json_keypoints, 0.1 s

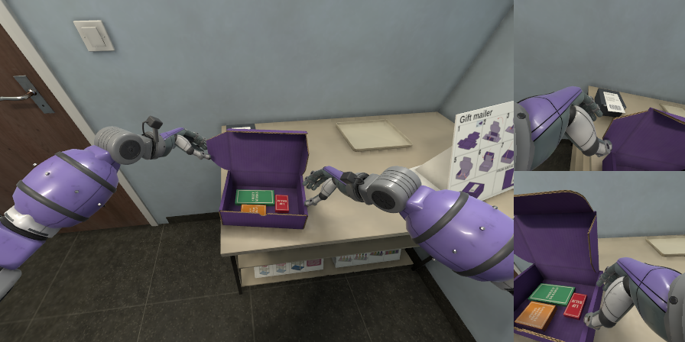R 514 -109 906, -1 58 -81, 100 -4 -4, 56, tips 18 11 124, 21 83 125, 4 81 125, -12 83 122. L 593 198 976, 21 -74 -64, -94 -33 8, 48, tips 16 -15 124, 21 -79 125, 4 -78 125, -13 -79 121. Base. Camera 148 7 1357, 70 6 -71, 9 -100 0
{"right": {"points": [515.5, -178.7, 1004.0, 476.3, -107.6, 907.8, 552.0, -110.6, 904.6], "thumb": [18.4, 11.0, 124.2], "index": [21.5, 82.6, 125.4], "middle": [3.7, 81.1, 125.1], "ring": [-12.4, 82.9, 121.9]}, "left": {"points": [568.4, 287.2, 1052.5, 561.2, 186.6, 979.1, 625.2, 209.3, 973.3], "thumb": [15.6, -15.4, 124.0], "index": [20.6, -78.8, 125.5], "middle": [3.8, -78.4, 125.2], "ring": [-12.5, -78.7, 121.4]}, "base": [0.0, 0.0, 0.000]}

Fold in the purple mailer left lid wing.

{"right": {"points": [514.5, -175.2, 994.4, 476.1, -104.8, 897.8, 549.6, -107.8, 894.5], "thumb": [15.3, 13.1, 124.3], "index": [21.3, 81.9, 125.5], "middle": [3.7, 81.2, 125.1], "ring": [-12.9, 82.6, 121.1]}, "left": {"points": [587.0, 304.8, 1048.7, 566.9, 205.5, 975.7, 633.9, 219.1, 971.0], "thumb": [15.1, -14.6, 124.6], "index": [20.7, -78.6, 125.4]}, "base": [0.0, -0.2, 0.000]}
